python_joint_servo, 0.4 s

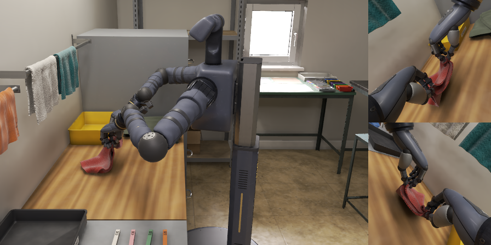R joints 81 24 -95 117 33 -57 65, 469 85 129, 18 18 -97, 69 68 25, 1, tips 13 41 123, 21 56 126, 4 59 126, -13 50 122, -28 52 109. L joints 37 71 -49 137 45 -58 45, 439 200 124, 12 -11 -99, -91 38 -15, 0, tips 17 -44 122, 22 -61 126, 3 -56 125, -13 -51 122, -27 -54 109. Torso joints 669. Base. Camera -168 1533 731, 21 -92 -33, -98 -22 1
right.servo_j([1.405, 0.417, -1.661, 2.045, 0.570, -0.988, 1.138])
right.gripper.move(0.001)
right.move_thumb(0.013, 0.041, 0.123)
right.move_index(0.021, 0.056, 0.126)
right.move_middle(0.004, 0.059, 0.126)
right.move_ring(-0.013, 0.050, 0.122)
right.move_little(-0.028, 0.052, 0.109)
left.servo_j([0.654, 1.236, -0.850, 2.397, 0.780, -1.006, 0.790])
left.gripper.move(0.000)
left.move_thumb(0.017, -0.044, 0.122)
left.move_index(0.022, -0.061, 0.126)
left.move_middle(0.003, -0.056, 0.125)
left.move_ring(-0.013, -0.051, 0.122)
left.move_little(-0.027, -0.054, 0.109)
torso.move(0.669)
base.move(0.000, 0.000, 0.000)

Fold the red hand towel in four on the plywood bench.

right.servo_j([1.497, 0.383, -1.601, 2.021, 0.703, -1.024, 1.111])
right.gripper.move(0.000)
right.move_thumb(0.019, 0.065, 0.112)
right.move_index(0.020, 0.040, 0.119)
right.move_middle(0.004, 0.049, 0.121)
left.servo_j([0.737, 1.288, -0.775, 2.415, 0.893, -1.047, 0.788])
left.move_thumb(0.018, -0.064, 0.112)
left.move_index(0.020, -0.043, 0.119)
left.move_middle(0.004, -0.049, 0.122)
left.move_little(-0.027, -0.053, 0.109)
torso.move(0.670)
